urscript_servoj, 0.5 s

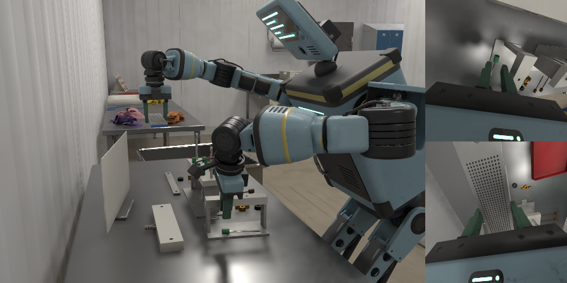R joints 138 27 -99 56 -76 99 -62, 644 -260 235, 0 -1 -100, -100 -1 0, 56. L joints 126 55 -101 98 -74 74 -143, 527 264 83, -1 -28 -96, -4 -96 28, 20. Torso joints 380. Base. Camera 756 1099 449, -22 -95 -22, -97 23 -1
servoj([2.4084, 0.4724, -1.7329, 0.9741, -1.3302, 1.7299, -1.0822]) # right
rq_move(126) # right
servoj([2.2034, 0.9581, -1.7674, 1.7114, -1.2849, 1.2865, -2.4888]) # left
rq_move(209) # left
set_torso([0.380])
set_base([0.000, 0.000, 0.0000])

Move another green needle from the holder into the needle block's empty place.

servoj([2.4108, 0.4726, -1.7321, 0.9745, -1.3296, 1.7320, -1.0816]) # right
rq_move(149) # right
servoj([2.1246, 0.9402, -1.7814, 1.7307, -1.3425, 1.2091, -2.5027]) # left
set_base([0.000, 0.000, 0.0003])
